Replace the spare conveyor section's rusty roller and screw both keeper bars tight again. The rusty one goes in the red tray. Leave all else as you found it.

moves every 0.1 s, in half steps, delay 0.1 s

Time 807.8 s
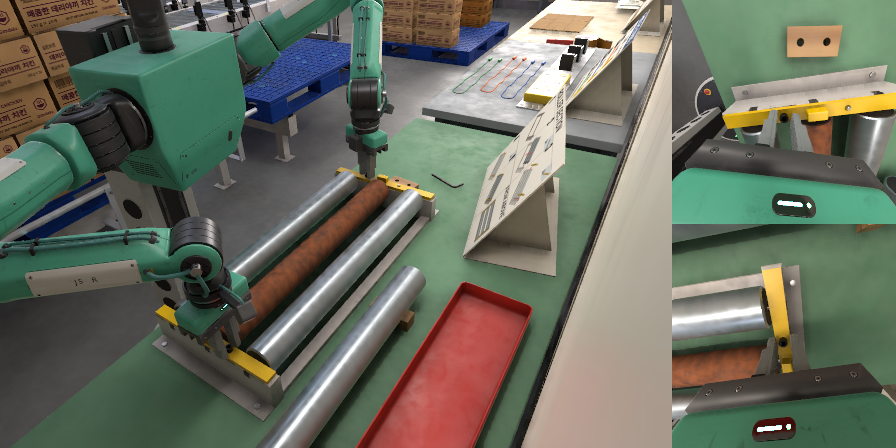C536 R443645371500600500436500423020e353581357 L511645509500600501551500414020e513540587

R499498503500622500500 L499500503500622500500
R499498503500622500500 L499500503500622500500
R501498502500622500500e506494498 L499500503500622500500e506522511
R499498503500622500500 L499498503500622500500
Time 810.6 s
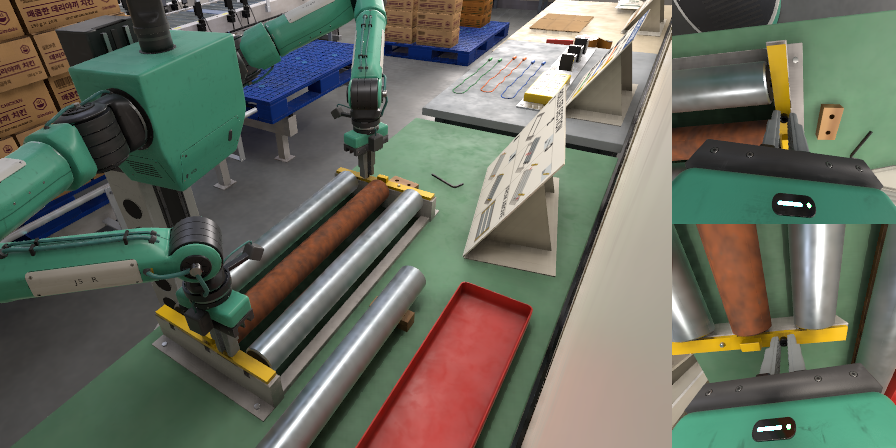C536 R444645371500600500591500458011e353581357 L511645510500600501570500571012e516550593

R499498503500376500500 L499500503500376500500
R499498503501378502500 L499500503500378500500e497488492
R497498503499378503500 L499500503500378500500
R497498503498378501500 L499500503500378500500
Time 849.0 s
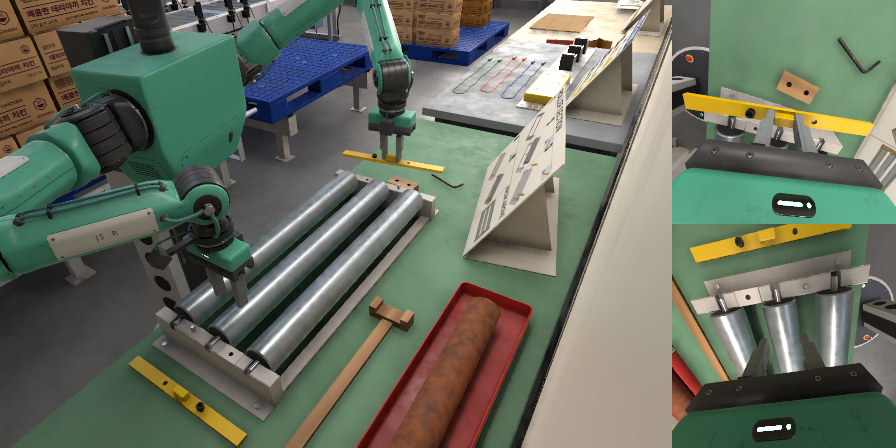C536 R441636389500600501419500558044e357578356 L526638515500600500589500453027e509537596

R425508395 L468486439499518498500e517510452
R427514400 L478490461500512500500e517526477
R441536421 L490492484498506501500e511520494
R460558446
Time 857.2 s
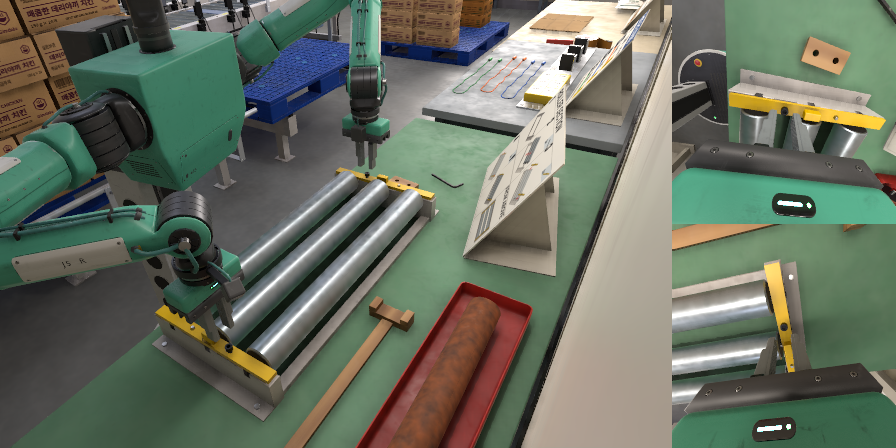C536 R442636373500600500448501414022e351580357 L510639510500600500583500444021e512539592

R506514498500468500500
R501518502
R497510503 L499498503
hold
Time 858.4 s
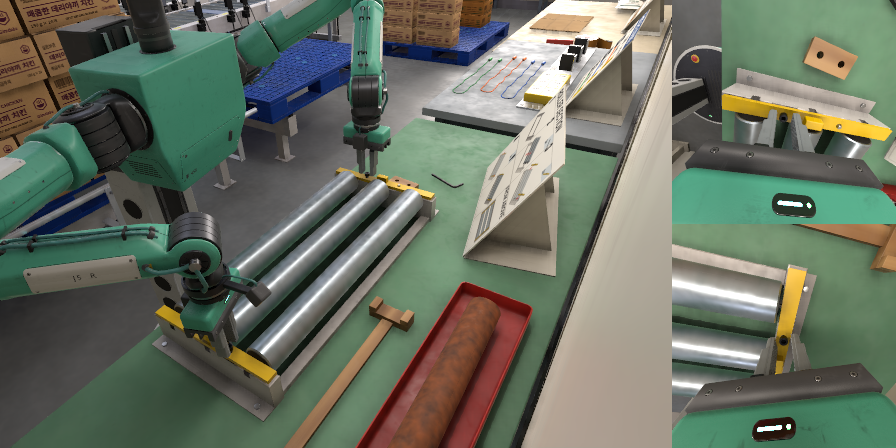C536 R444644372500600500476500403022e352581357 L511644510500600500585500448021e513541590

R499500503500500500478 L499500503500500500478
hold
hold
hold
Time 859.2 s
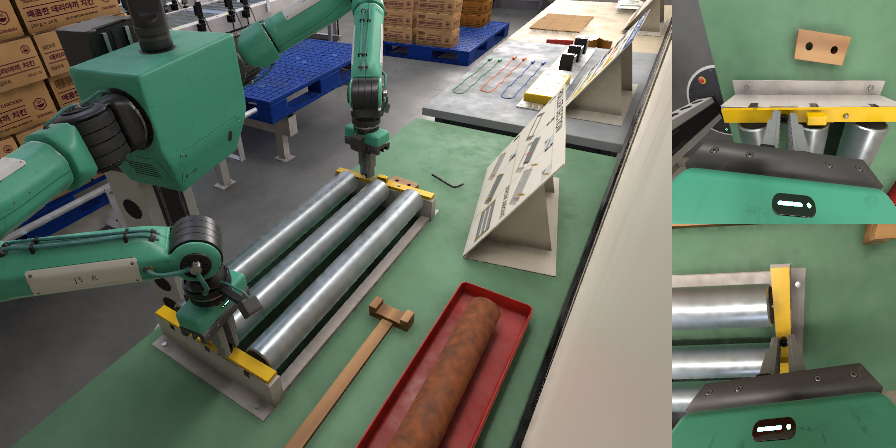C536 R444645372500600500445500417011e353581357 L511645510500600500563500422012e514543590

R498498501500622500500e506496498 L499500503500622500500e508522510
R498498501500622500500 L499500503500622500500
R498498501500624500500 L499500503500622500500
R498498501500622500500 L499500503500622500500e505520509
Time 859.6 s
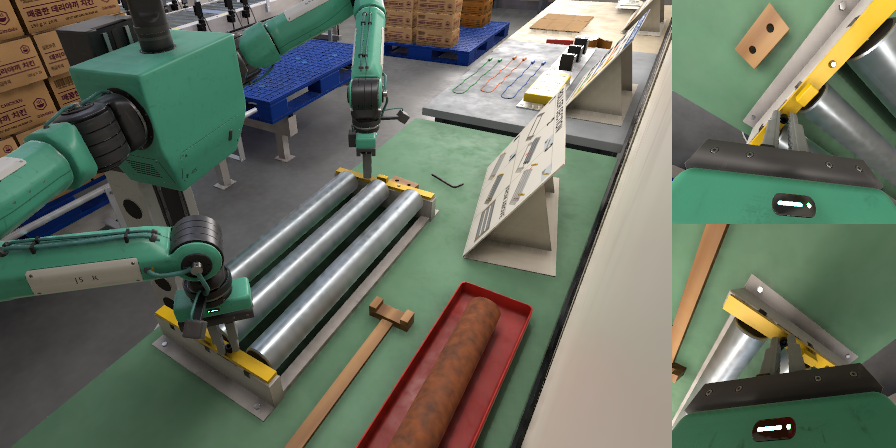C536 R444645372500600500400500490011e353581357 L511645509500600500480500402012e515547592

R498498501498622501500 L499500504500624500500
R498498501498624501500e506494498 L499500504500624500500e505520509
R498498501500624500500 L499500504500622500500e502502499
R498498501500624500500 L499500504500622500500e497488492
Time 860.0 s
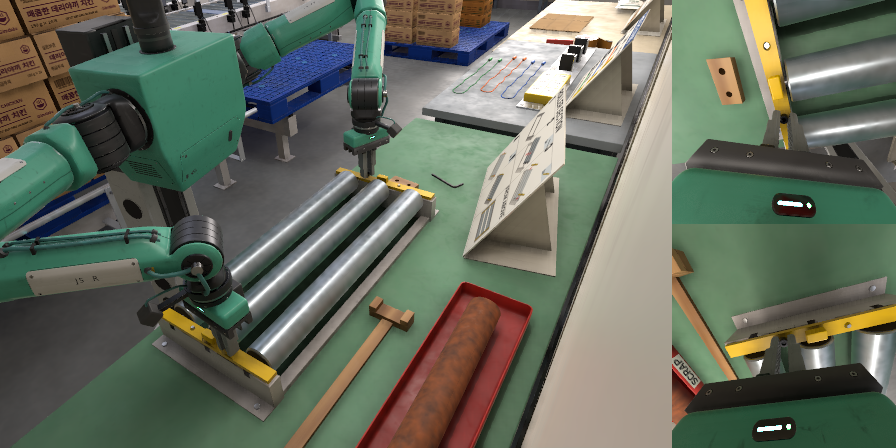C536 R444645372500600500430499572011e353581357 L511645509500600500411500455012e516550593

R498498501500622500500 L499500504501622497500
R498498501500622500500 L501500504501624497500
R498498501500624500500 L501500504500624500500e505516502
R498498501500622500500 L501500504500622500500
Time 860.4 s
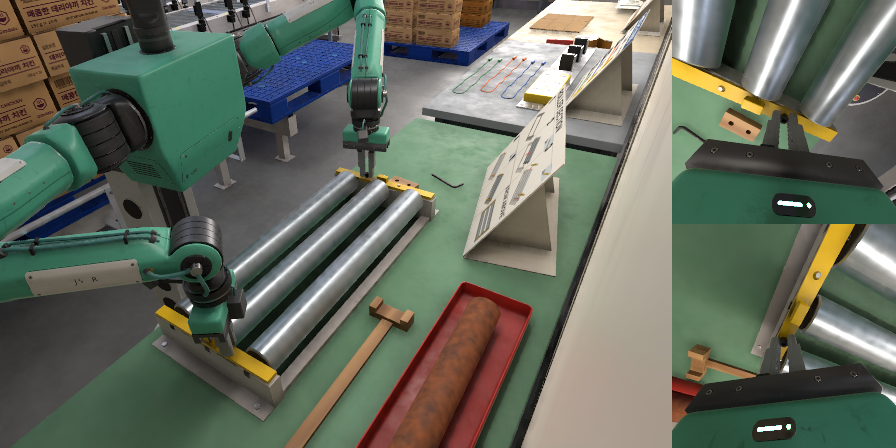C536 R444645372500600501512499599011e353581357 L511645509500600500409500541012e516549593

R498498501500624500500 L502500506499622498500e498490494
R498498501500624500500 L502500506499622498500
R498498501500622500500 L501500504501624497500
R498498501500622500500e502496499 L503500503501622497500e505516502
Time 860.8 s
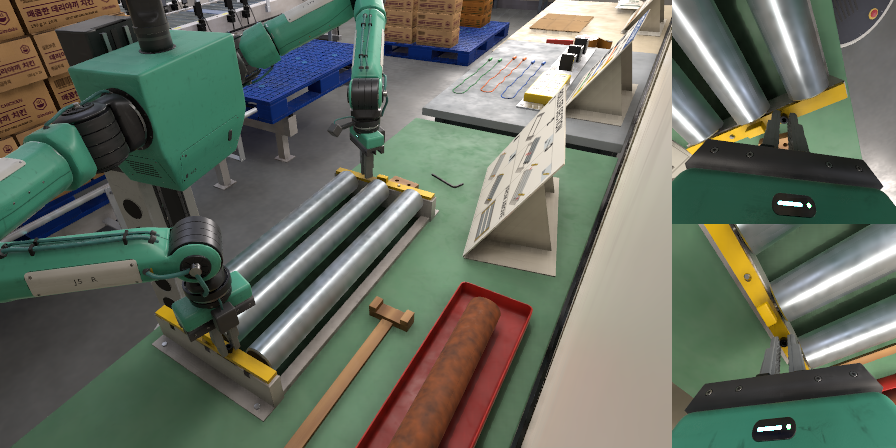C536 R444645372500600501585499553011e353581357 L510645509499600500474500597012e516549593

R498498501500624500500 L503500503499624498500
R499498503500622500500 L503500503499622498500e498488494
R499498503500622500500 L503500503499622498500
R498498501500624500500 L503500503499622498500
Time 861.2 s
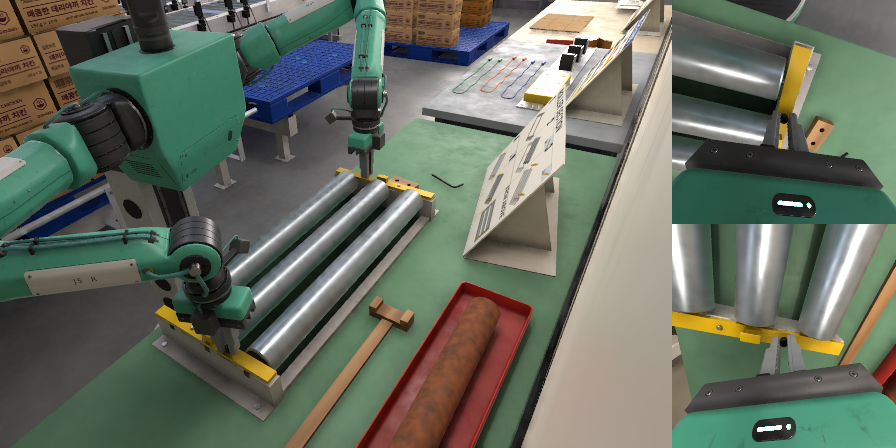C536 R444645372501600501595500467011e352581357 L511645510499600500559500580012e516550593

R498498501500596500500 L503500501500596500500
R499498503498548501500 L503500501500550500500
R498498501498514501500
hold
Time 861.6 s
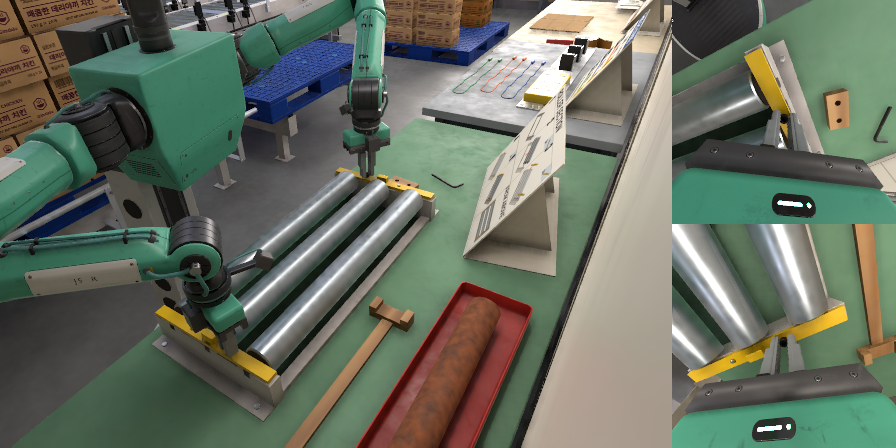C536 R444645372500600500563500423011e352581357 L511645510499600500593501537012e516550593

hold
R499498503500500500514 L501498502499498498514
R499498503500500500509 L501498502499498498508
hold
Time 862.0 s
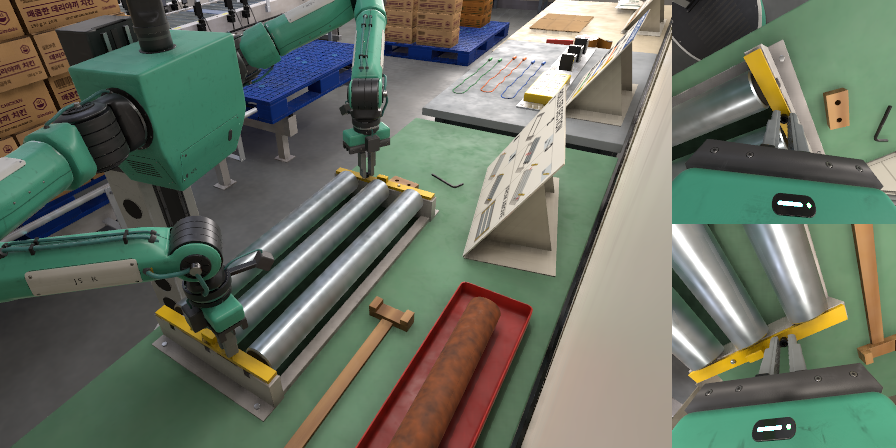C536 R444645372500600500563500422023e353581357 L511645510500600500593500537022e516550593

hold
R499496503500472500500 L499500503500474500500
R499496503500426500500 L499500503500426500500e499496498
R498498501500392500500e503494501 L499498503500390500500
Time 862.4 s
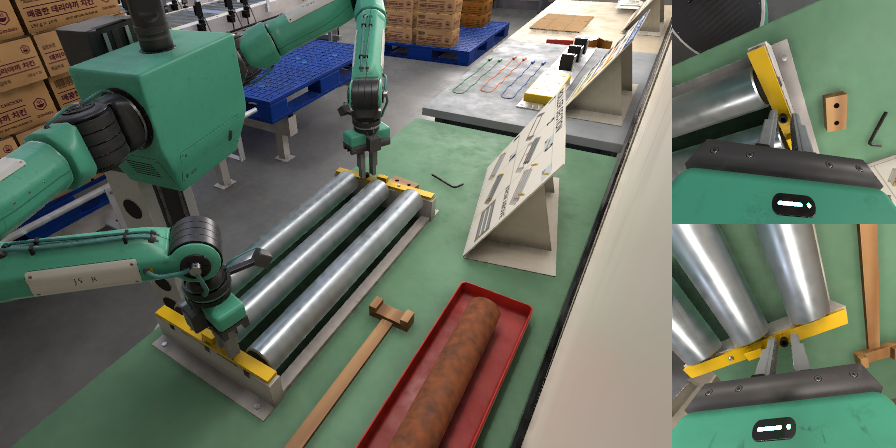C536 R444645372500600500573500432020e352581357 L511645510500600500587500550020e516549593

R499498503500378500500 L498498501500380500500
R499498503500376500500 L498498501500378500500e497484492
R499500503498378501500 L499500503500378500500
R501498502498378501500 L501498502499376498500
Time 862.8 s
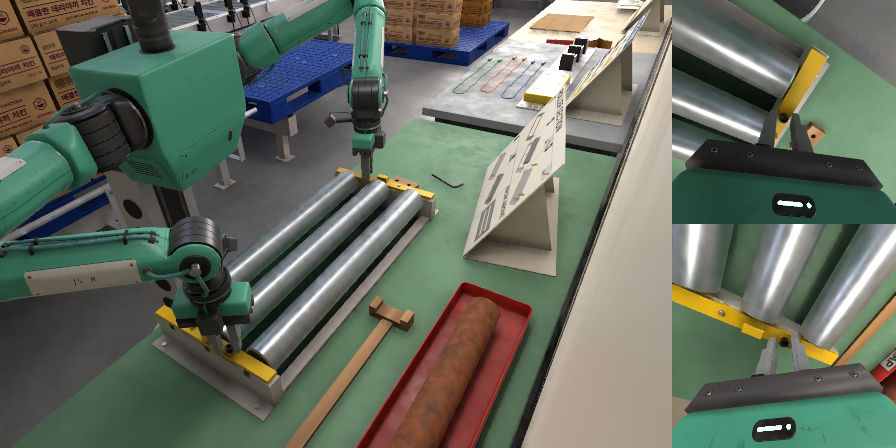C536 R443645372500600501599500512020e352581357 L511645510499600500518500598020e515547592

R499496503500376500500 L499498503499376498500e496484489
R498498501500376500500 L499498503500376500500
R498498501500376500500 L499500503500378500500
R499498503500376500500e509496501 L499500503500378500500
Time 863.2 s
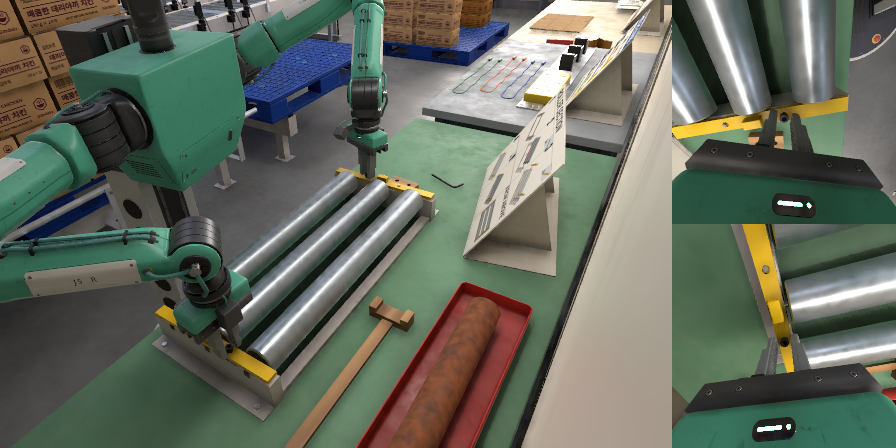C536 R444645372500600501552499585020e352581357 L511645510500600500434500575020e514543590

R499498503500378500500 L499498503500378500500
R499496503498378501500 L499498503498376501500e501506497
R499498503498378501500 L499498503498376501500e505514507
R501498504498376501500 L499500504500376500500
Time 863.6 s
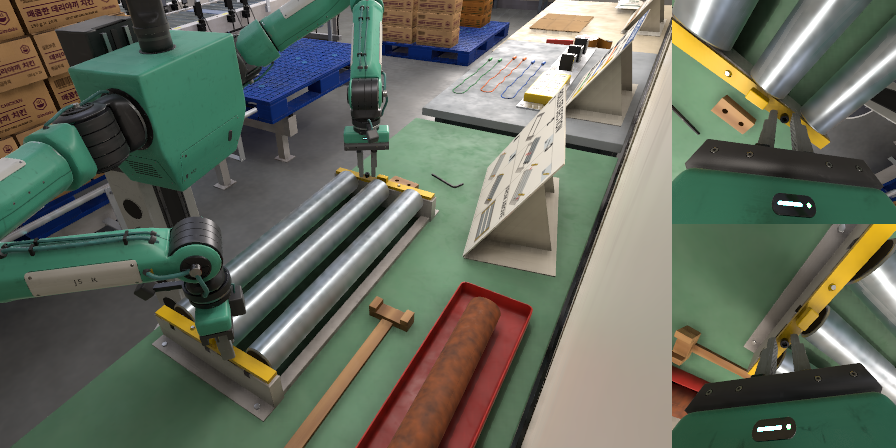C536 R443645371500600500467499594020e353581357 L511645509500600500400500496020e513539588

R499498503500376500500 L499498503500378500500e502504493
R496498501500378500500 L498498501500378500500e505512502
R498498501500378500500 L499500503498378501500
R501496502498378501500e506494498 L499498503500378500500e501500496
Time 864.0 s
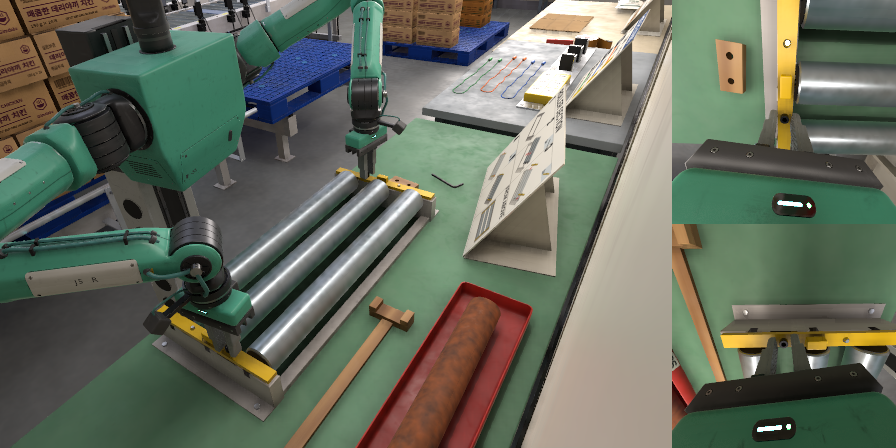C536 R443645372500600500406500533020e353581357 L511645510500600500440500420020e513541588

R499498503498378501500 L499498503500376500500e505510502
R499496503500376500500 L499500503500376500500
R499498503500378500500 L499500503498378501500e497490491
R499498503500376500500 L498498501499378498500e503506501
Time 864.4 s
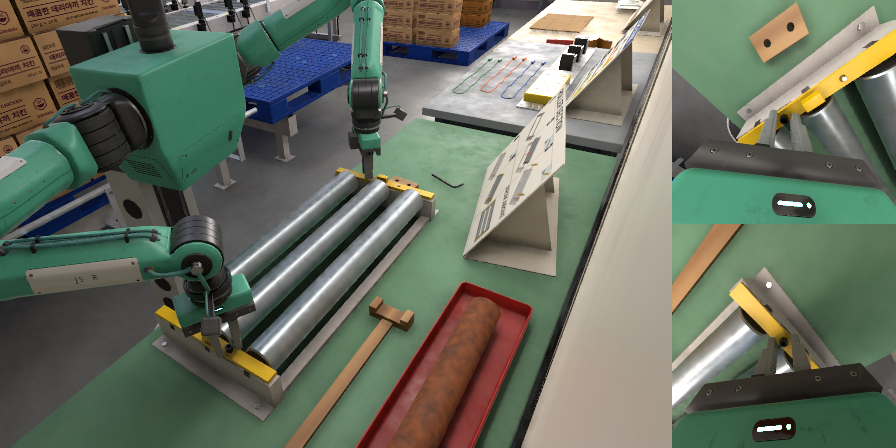C536 R444645372500600500415500447020e353580357 L511645510500600500525501403020e513540588

R499498503500376500500 L499498503500376500500
R499498503500404500480 L499498504500402500480e499500498
R499498503500452500500 L501498502500452500500
hold
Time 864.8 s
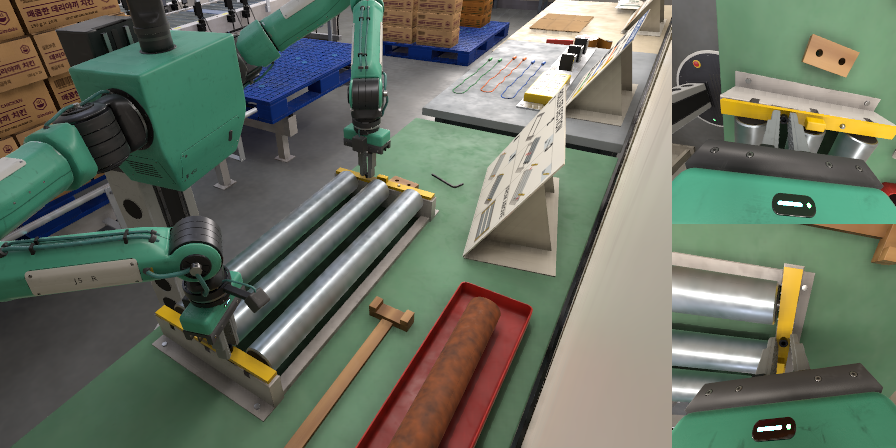C536 R444645372500600500474500403012e352581357 L511645510500600501585501447012e513539587

hold
R498496501498528501500 L501500502499528498500
R498498501498574501500 L501500502499574498500
R498498501500610500500e504494501 L501500502500610500500
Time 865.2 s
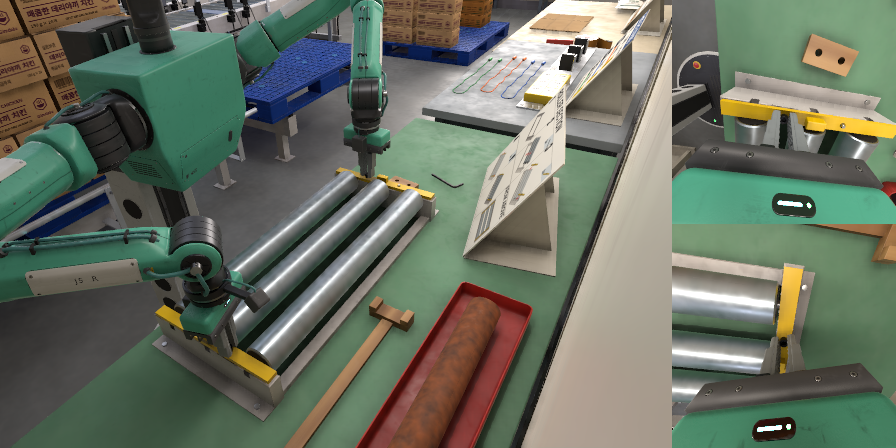C536 R444645372500600500463500407011e353581357 L511645510500600501578500437012e513540587

R498498501500624500500 L499500503500622500500e511528513
R498498501498624501500 L499500503500624500500
R498498501498624501500 L499500503500624500500
R498498501500624500500 L499500503500622500500e506520511
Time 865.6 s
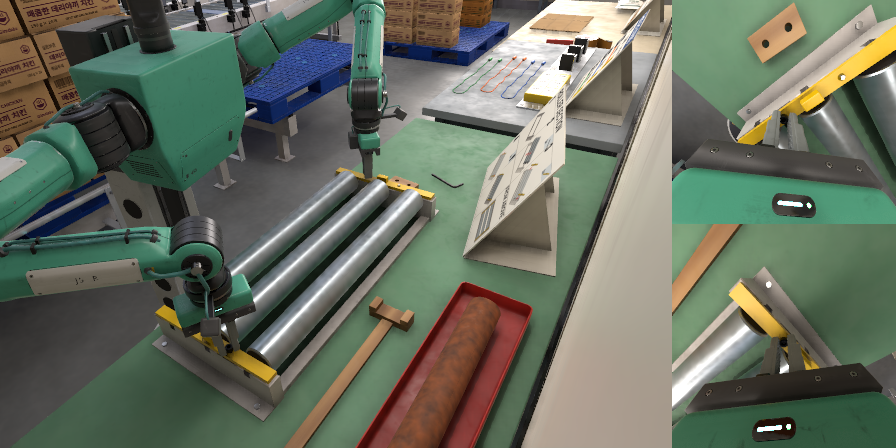C536 R444645372500600500405500468011e353581357 L511645509500600500501500400012e514544590

R498498501500624500500 L499500503500622500500
R498498501498624501500e506498500 L499500504500622500500
R498498501498624501500 L499500504500622500500e506522506
R498498501500624500500 L499500504500622500500
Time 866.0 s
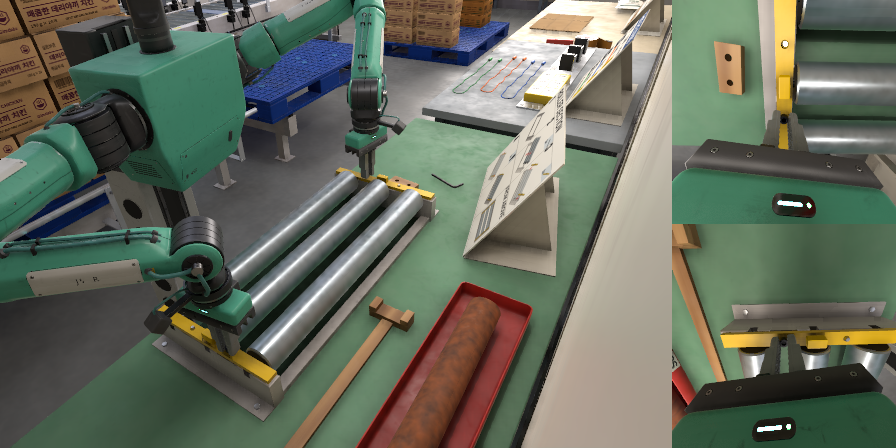C536 R444645372500600500416500554011e353581357 L511645509500600499423500436012e515547592

R498498501500624500500 L499500504502622499500e506518504
R498498501500624500500 L499500504502622499500
R498498501500624500500 L500500506502624499500e499490496
R498498501500624500500 L502500506500624500500
